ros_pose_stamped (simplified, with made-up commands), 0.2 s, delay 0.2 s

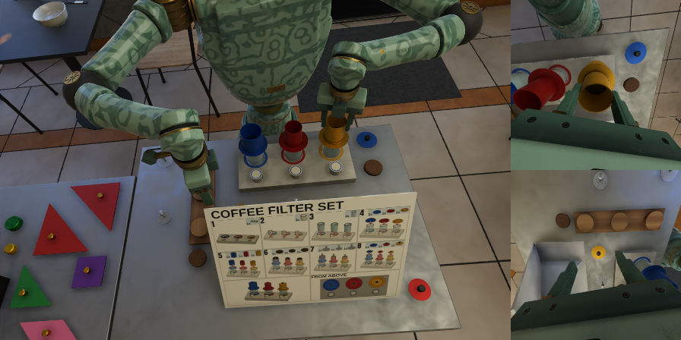R 487 -262 201, 0 0 -100, -100 -1 0, 72. L 374 105 157, -1 0 -100, 49 87 0, 53. Base. Camera 867 -176 838, -52 5 -85, 24 97 -9
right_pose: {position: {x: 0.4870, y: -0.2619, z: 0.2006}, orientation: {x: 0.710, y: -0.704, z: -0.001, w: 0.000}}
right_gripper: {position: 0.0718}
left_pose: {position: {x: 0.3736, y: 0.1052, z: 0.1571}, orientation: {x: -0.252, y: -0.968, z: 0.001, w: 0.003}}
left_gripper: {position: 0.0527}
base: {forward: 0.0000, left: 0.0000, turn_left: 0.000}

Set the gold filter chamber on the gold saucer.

right_pose: {position: {x: 0.4870, y: -0.2620, z: 0.2006}, orientation: {x: 0.711, y: -0.703, z: -0.002, w: -0.001}}
left_pose: {position: {x: 0.3736, y: 0.1051, z: 0.1496}, orientation: {x: -0.252, y: -0.968, z: 0.001, w: 0.003}}
left_gripper: {position: 0.0466}
